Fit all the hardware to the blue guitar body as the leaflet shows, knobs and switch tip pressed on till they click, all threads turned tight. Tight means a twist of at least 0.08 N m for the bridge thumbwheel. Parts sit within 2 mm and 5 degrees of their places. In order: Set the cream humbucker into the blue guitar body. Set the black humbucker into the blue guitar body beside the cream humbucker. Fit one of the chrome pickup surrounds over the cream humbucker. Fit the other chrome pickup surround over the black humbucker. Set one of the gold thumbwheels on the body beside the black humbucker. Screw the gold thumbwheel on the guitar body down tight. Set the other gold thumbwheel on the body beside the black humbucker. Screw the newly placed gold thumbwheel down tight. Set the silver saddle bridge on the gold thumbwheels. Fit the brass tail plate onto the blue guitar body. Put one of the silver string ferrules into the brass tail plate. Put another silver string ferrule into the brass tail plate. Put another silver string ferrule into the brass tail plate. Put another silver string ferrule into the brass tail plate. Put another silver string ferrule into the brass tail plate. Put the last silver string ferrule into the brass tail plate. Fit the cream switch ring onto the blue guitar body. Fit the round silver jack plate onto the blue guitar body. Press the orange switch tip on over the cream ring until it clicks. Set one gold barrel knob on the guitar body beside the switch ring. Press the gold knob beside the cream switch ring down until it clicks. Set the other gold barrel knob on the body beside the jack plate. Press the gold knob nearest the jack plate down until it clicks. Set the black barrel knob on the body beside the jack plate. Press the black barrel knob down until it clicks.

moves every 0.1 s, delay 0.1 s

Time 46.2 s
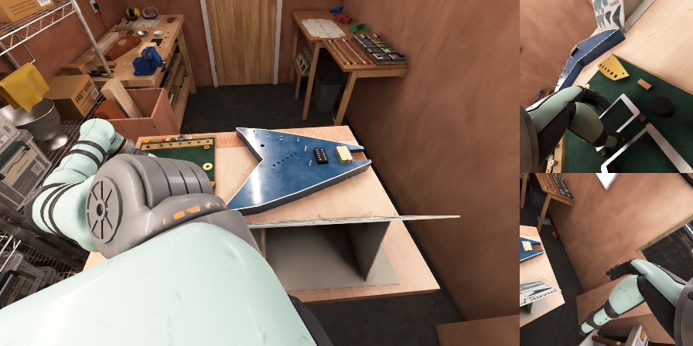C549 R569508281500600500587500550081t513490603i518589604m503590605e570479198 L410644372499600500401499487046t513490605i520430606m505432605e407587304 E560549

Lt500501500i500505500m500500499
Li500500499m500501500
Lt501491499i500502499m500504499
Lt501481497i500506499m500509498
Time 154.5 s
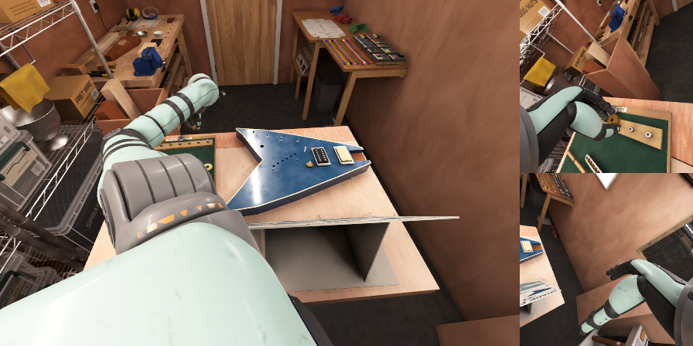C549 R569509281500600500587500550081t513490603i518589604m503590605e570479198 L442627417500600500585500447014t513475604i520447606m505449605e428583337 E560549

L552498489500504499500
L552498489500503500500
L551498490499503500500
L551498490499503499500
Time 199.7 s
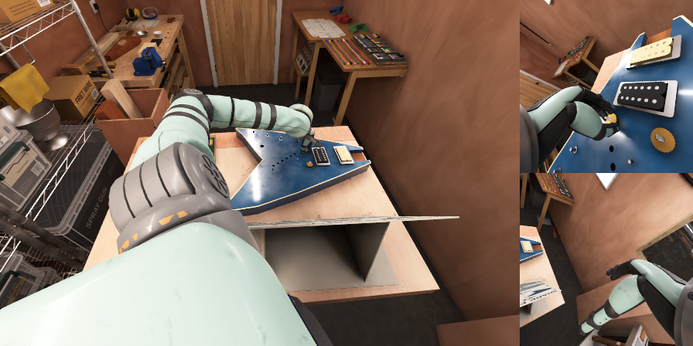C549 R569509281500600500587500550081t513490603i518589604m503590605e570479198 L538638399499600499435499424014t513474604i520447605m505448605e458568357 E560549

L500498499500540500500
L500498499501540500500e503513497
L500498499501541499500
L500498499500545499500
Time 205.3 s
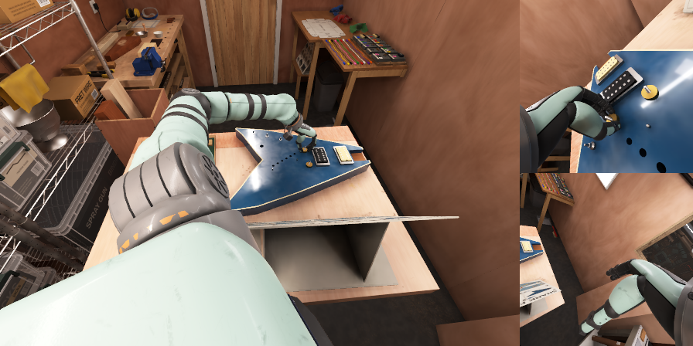C549 R569509281500600500587500550081t513490603i518589604m503590605e569479198 L538638399499600499400499494013t518473604i521447605m506448605e463575356 E560549

L500498498500550500500t492487496i498508498
L500498498501545500500t489486495i498509497m500507497
L500497496501526500500t493484494i499511497m501508497
Lm501506497
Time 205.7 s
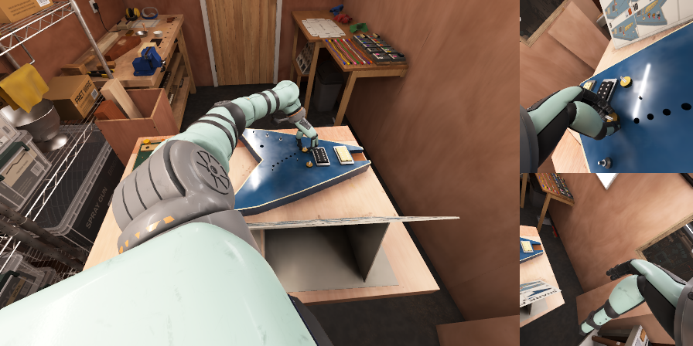C549 R569509281500600500587500550081t513490603i518589604m503590605e569479197 L538638399501600499418501558013t517473604i520446605m504450605e484577355 E560549

Lt492483494
L498497495
Lt494488496i498507498m501503498
L499495495500499501500t499497500i499502500m500501500
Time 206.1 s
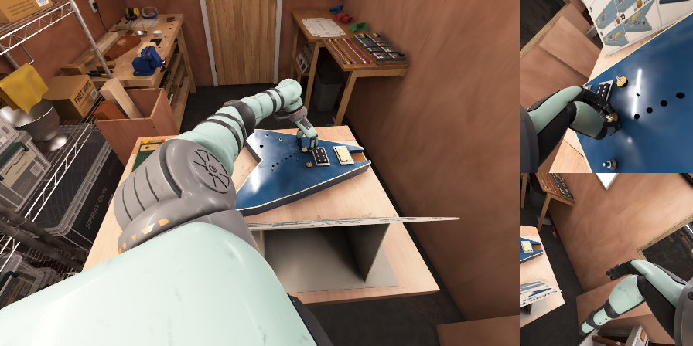C549 R569509280500600500587500550081t513490603i518589604m503590605e569479196 L538638399501600500420501559012t517473604i521446605m504450605e484577355 E560549

L499494496500492501500t500501500i500499500m500499500
L498495496500473501500t500501500i501499500m500498500
L498496496500455501500t499501500i500498500m500497500
L498497497501449500500t500502500i500497500m500497500e448485501
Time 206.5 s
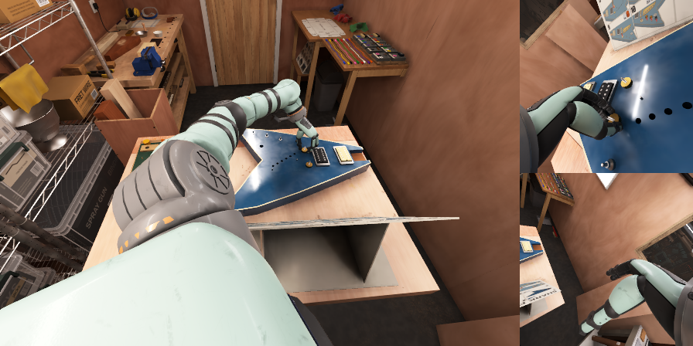C549 R569509281500600500587500550081t513490603i518589604m503590605e569479197 L538637399499600499406499535016t518476605i521445606m504448605e468577356 E560549

L499498499501449500500i500498500
L500499499500454499500m500499500
L501499498500458499500
L501498497500459500500t500500499m500500499e494493500
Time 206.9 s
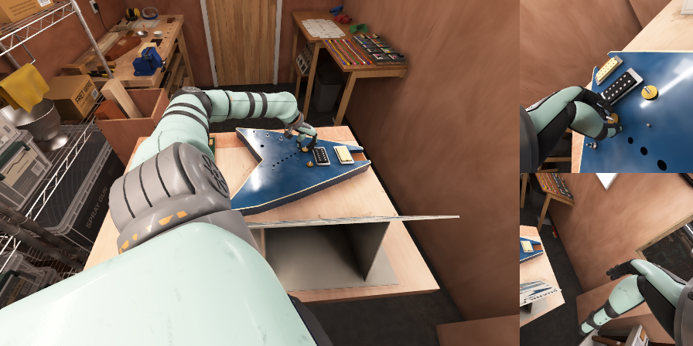C549 R569508281500600500587500550081t513490603i518589604m503590605e570479198 L538637399499600499407499463021t517477605i521443606m504446605e459566358 E560549

L501498497500457499500
L500498498501459499500t499500500m500498500
L499498499501469499500
L499500499501480499500t498501501m501498501
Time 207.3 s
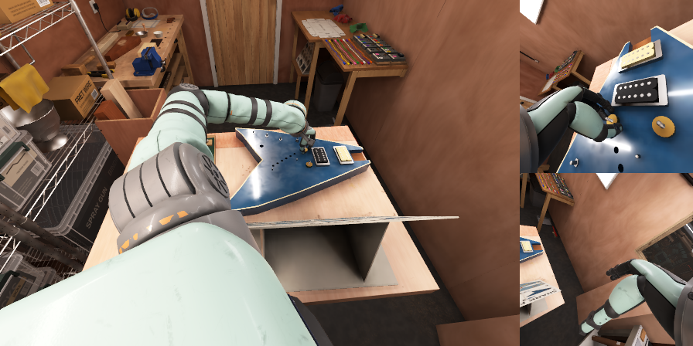C549 R569509281500600500587500550081t513490603i518589604m503590605e569479198 L538637399500600499444499417021t517477604i521443606m504445605e458570357 E560549

L500500499501491500500t497501500i499500500
Lt497501500
hold
L499498499500500500500t498500500
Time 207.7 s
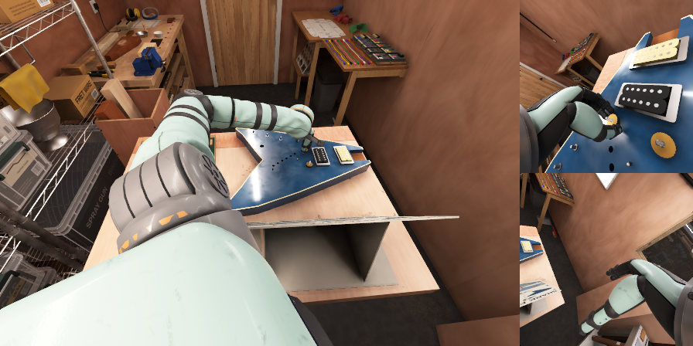C549 R569509281500600500587500550081t513490603i518589604m503590605e569479198 L538638399500600500454500411023t514478605i520443606m505444605e460571357 E560549

L499498498t499495500i500505500m501504500
L499498498500502500500i500506500m501505500
L499498498500503500500t500495500i500506500m500505500
L499498498500503500500t499500500i500504500m500501500
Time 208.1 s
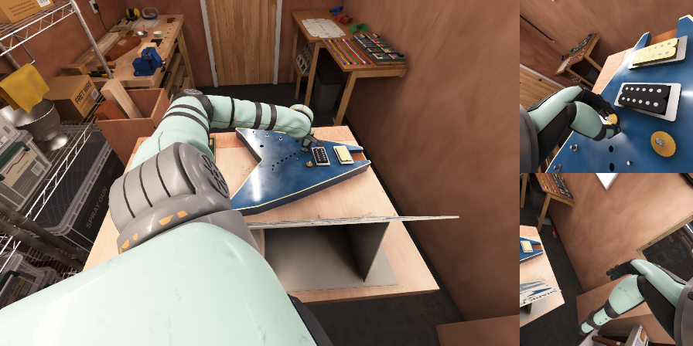C549 R569509281500600500587500550081t513490603i518589604m503590605e569479198 L538638399500600500452500412017t513476605i520447606m506446606e459571357 E560549

L500498499500510500500t500493498i499504498m499504498
L500499498499526500500t501486495i499507497m500507496
L499499497499538500500t502479493i498509497m499509496
L498498498500541500500t501480493i498509497
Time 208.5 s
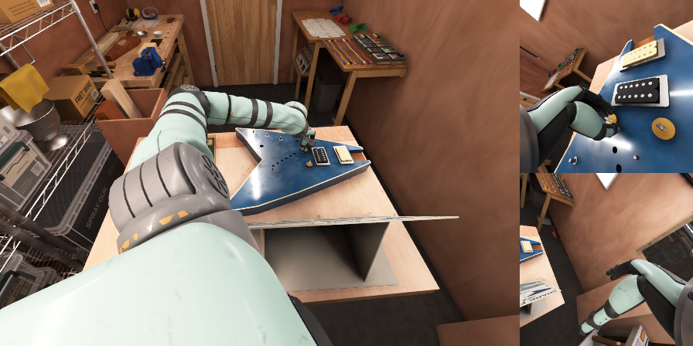C549 R569509281500600500587500550081t513490603i518589604m503590605e569479198 L538638399500600499425499434014t515474604i520447606m505448605e457567357 E560549

L499498498501542500500t499482494i498511497m500508497
L500499499501543500500t498484494i498513496
L501498498500539499500t496485494
L502498496500523499500
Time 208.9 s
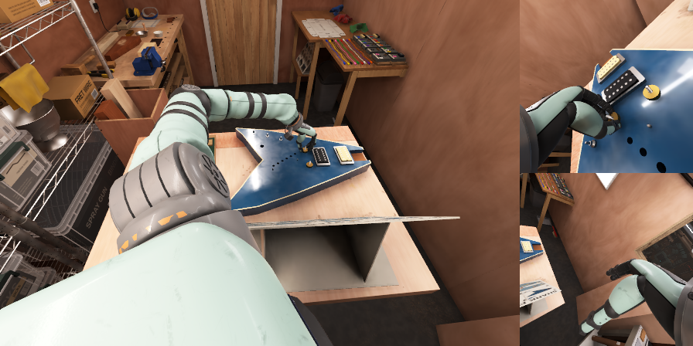C549 R569509281500600500587500550081t513490603i518589604m503590605e570479197 L538638400500600499401500488012t520472604i519445606m504451605e460571356 E560549

Lt491485494i499515495m501504498
hold
L500498495t489484494i499514495
hold
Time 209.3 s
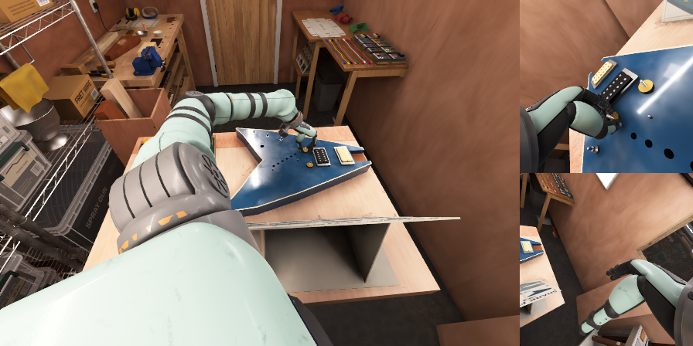C549 R569508281500600500587500550081t513490603i518589604m503590605e570479197 L538638399500600500400500494011t520472604i521446606m504452604e461572356 E560549

Lt488484493i498513495
hold
Lt487483494i498513496
Lt490484494i498512496m500502498
Lt494492498i499506498m500501499
L500497497t502500500i500501500m500501500
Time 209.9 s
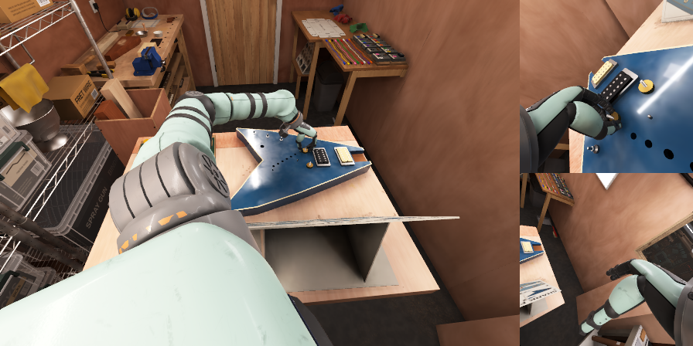C549 R569508281500600500587500550081t513490603i518589604m503590605e570479197 L538638399500600500400500494011t513472604i521446606m504452604e461572356 E560549

L500495497500501500500t508502500i500499500m500499501
L500492497t506502500i500499500m500497501
L499489497t504502499i500498499m500497500
L499486497t501503500i500497500m500495500
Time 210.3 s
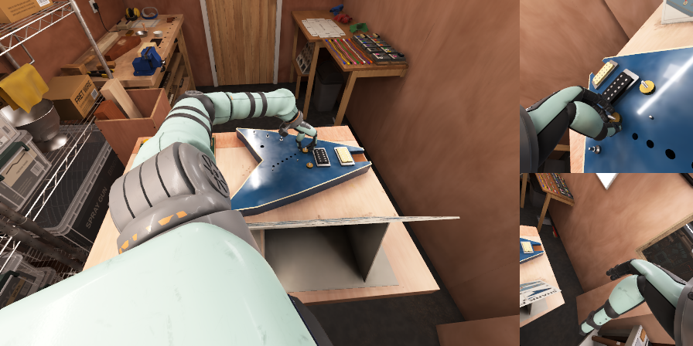C549 R569509281500600500587500550081t513490603i518589604m503590605e569479197 L538636399501600500400501494015t519475604i521444606m504450605e460571356 E560549

L500489498t497504500i499497500m500493500
L500494499t495503501m501494501
Lt495502501m501495501
hold
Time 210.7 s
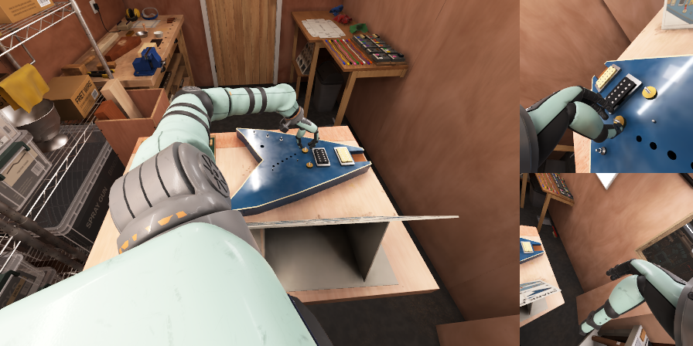C549 R569509281500600500587500550081t513490603i518589604m503590605e569479198 L538633399500600500400500495024t516479604i520441606m505443605e460570357 E560549

Lt498501500
Le500507498
Le499516495
Lt499500500e500521494
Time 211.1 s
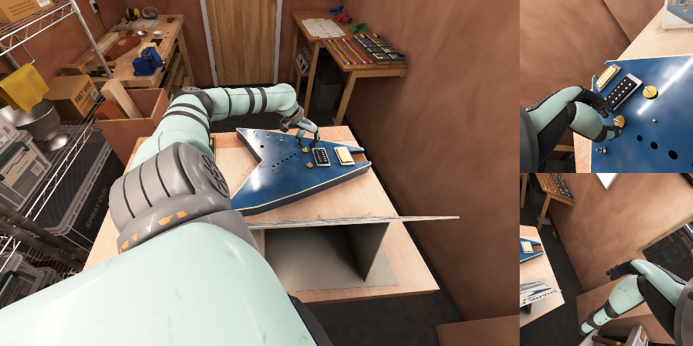C549 R569509281500600500587500550081t513490603i518589604m503590605e569479198 L538633399500600500400500495026t514480605i520441606m505441605e460573356 E560549

Le502523493
Le504524492
Le505522492
hold
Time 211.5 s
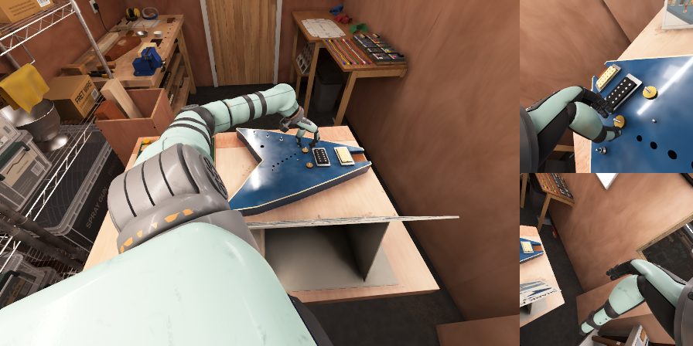C549 R569509281500600500587500550081t513490603i518589604m503590605e570479198 L538633399500600499400500495026t513480605i520441606m505441605e461583353 E560549

hold
hold
L488488497500496500500
L474480497500491500500
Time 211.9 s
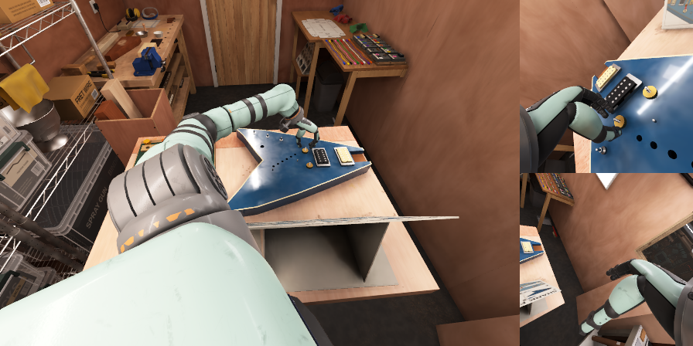C549 R569509281500600500587500550081t513490603i518589604m503590605e569479198 L538633399500600499400500494026t513480605i520441606m505441605e458582352 E560549

L461484495500487500500
L453492494500484500500
L450496494500483500500e454482485
L451497494500483500500e458481483
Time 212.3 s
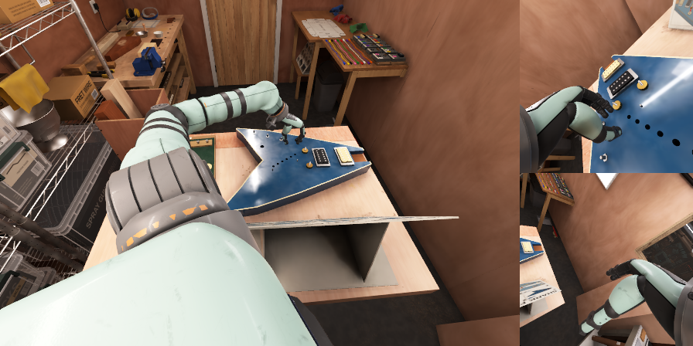C549 R569509281500600500587500550081t513490603i518589604m503590605e570479198 L520628398500600500404500473026t513480605i520441606m505441605e438573348 E560549

L452497495500482501500e462479482
L452498495499482501500
L451498494499483501500
L450499494500483501500
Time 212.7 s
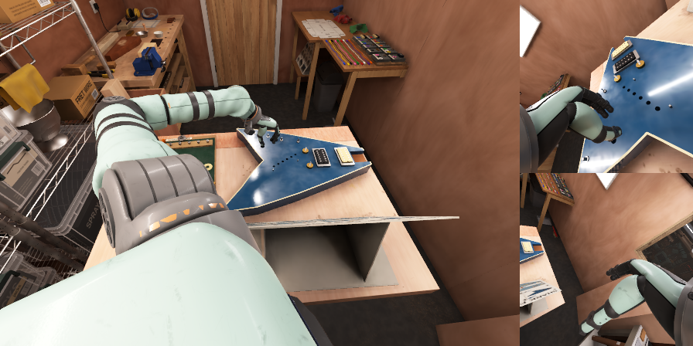C549 R569509281500600500587500550081t513490603i518589604m503590605e570479198 L499627396500600500415500448026t513480605i520441606m505441605e422564339 E560549

L450499494500482501500
L450499494500482500500
L450499495500483500500e475510467
L451499495500483501500e479525463
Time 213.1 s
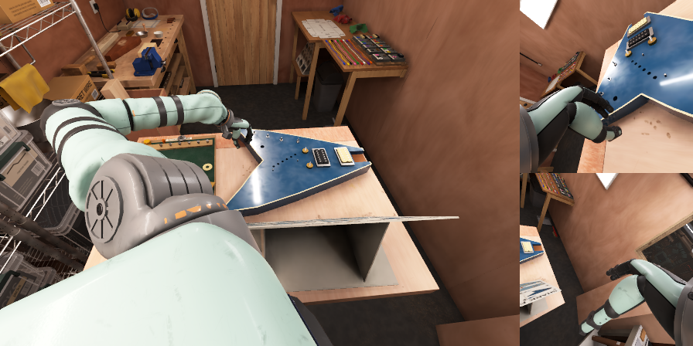C549 R569509281500600500587500550081t513490603i518589604m503590605e570479198 L477627394501600500431500427026t513480605i520441606m505441605e409564326 E560549

L451499495500482501500e483527462
L452499495500482501500e488527463
L452500494500483501500e493529464
L452501494500483501500e497529467
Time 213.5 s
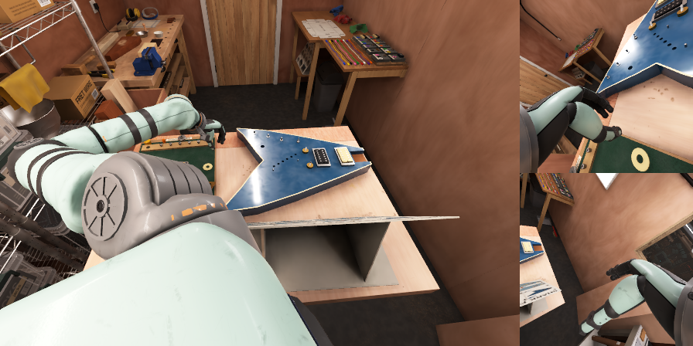C549 R569509281500600500587500550081t513490603i518589604m503590605e570479198 L455627392501600500453500412026t513480605i520441606m505441605e404576309 E560549

L452501495500482501500e499522472
L453501495499482501500e499514477
L454501495499483501500e502515480
L456502495500484500500e503514483
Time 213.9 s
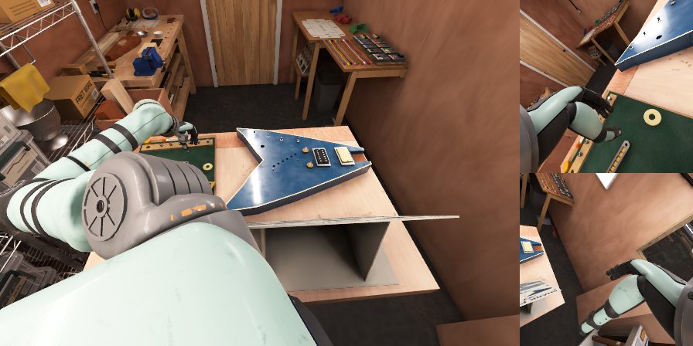C549 R569509281500600500587500550081t513490603i518589604m503590605e570479198 L434627390500600500479500402026t513480605i520441606m505441605e403583298 E560549

L461505496500486500500e501508487
L468509496500488501500
L478514497500491501500
L489516498500495501500
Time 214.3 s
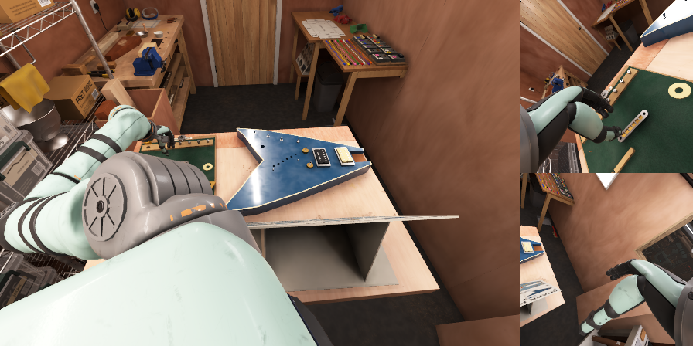C549 R569508281500600500587500550081t513490603i518589604m503590605e570479198 L417630389500600500499500400026t513480605i520441606m505441605e404586293 E560549

L497514499
L500510500
L501505500
hold
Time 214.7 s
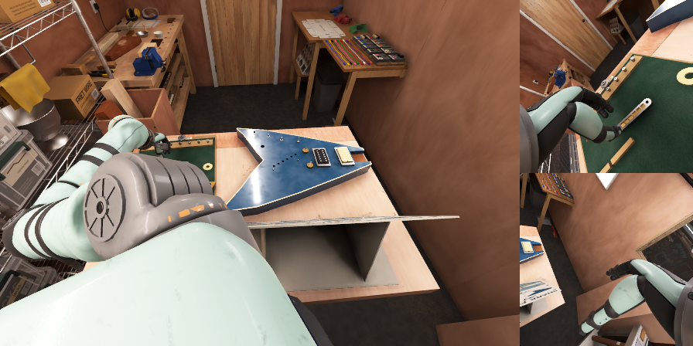C549 R569508281500600500587500550081t513490603i518589604m503590605e570479198 L415636389500600500502500400026t513480605i520441606m505441605e405589293 E560549

hold
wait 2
L502498499
L503498500
hold
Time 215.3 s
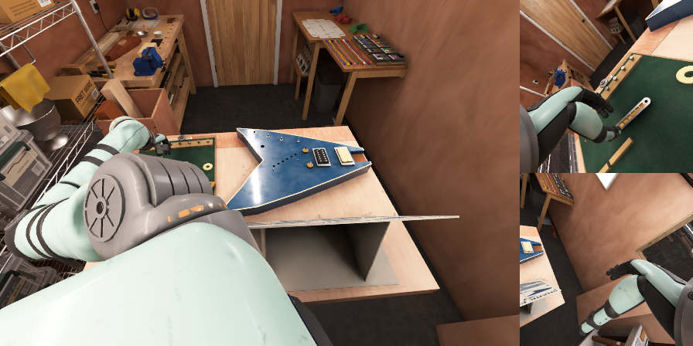C549 R569508281500600500587500550081t513490603i518589604m503590605e570479198 L415637389500600500502500400026t513480605i520441606m505441605e405589293 E560549

hold
hold
L508504500
L515510501
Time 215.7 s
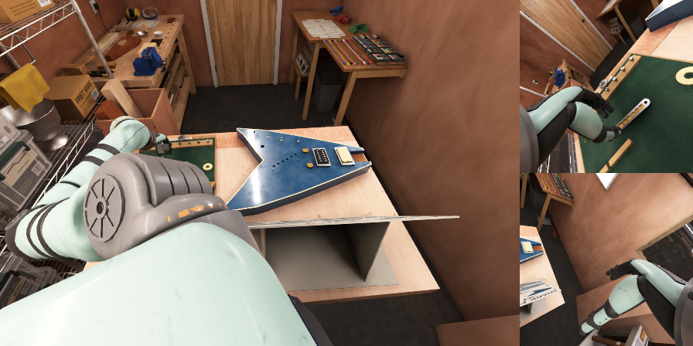C549 R569508281500600500587500550081t513490603i518589604m503590605e570479198 L417638389500600500502500400026t513480605i520441606m505441605e406590293 E560549

L515512501
L511512501500501500500
L506510500
L503508499
